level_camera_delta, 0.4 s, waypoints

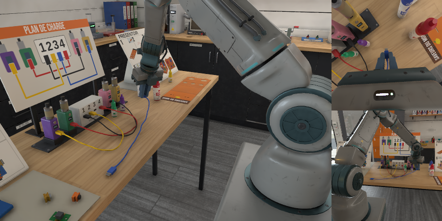R -86 356 914, -20 93 31, 83 -1 56, 11. Base. Camera 427, 0 42 91, 100 0 0

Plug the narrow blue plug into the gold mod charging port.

R454505512499451500489 B500500500
